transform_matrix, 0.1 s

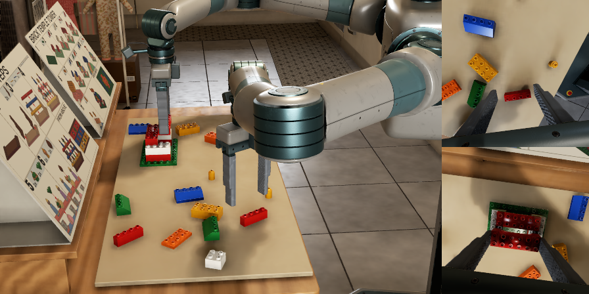R 673 -40 104, 1 0 -100, 19 -98 0, 94. L 421 267 70, 1 0 -100, -72 -69 -1, 75. Base. Camera 289 1445 711, 14 -90 -41, -99 -15 -2
right matrix: 0.981 0.191 0.005 0.673 0.191 -0.982 0.003 -0.040 0.006 -0.002 -1.000 0.104; gripper: 0.094
left matrix: 0.690 -0.724 0.010 0.421 -0.724 -0.690 -0.003 0.267 0.009 -0.005 -1.000 0.070; gripper: 0.075
base: 0.000 0.000 0.000

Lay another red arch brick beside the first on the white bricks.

right matrix: 0.982 0.190 0.005 0.674 0.190 -0.982 0.002 -0.040 0.005 -0.001 -1.000 0.103; gripper: 0.080
left matrix: 0.705 -0.709 0.002 0.409 -0.709 -0.705 -0.003 0.280 0.003 0.001 -1.000 0.062
